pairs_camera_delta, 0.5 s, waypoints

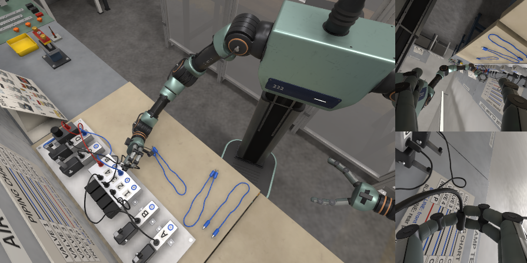R -259 136 798, -3 64 -77, 66 -57 -50, 7, tips 0 -13 127, 12 11 130, -12 11 130. L 441 172 748, -75 -32 57, -46 88 -11, 126, tips 0 75 145, 12 -74 147, -12 -74 147. Base. Camera 1780, 2 -51 -86

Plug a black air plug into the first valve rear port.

R: position x=-6 y=+11 z=-12 rotation rx=-20.7 ry=+30.9 rz=-6.4 grip=-7 thumb thumb_x=+0 thumb_y=+15 thumb_z=-10 index index_x=+0 index_y=-14 index_z=-9 middle middle_x=+0 middle_y=-15 middle_z=-9 | L: position x=+0 y=+0 z=+0 | base forward=+0 left=+0 turn_left=+0.0
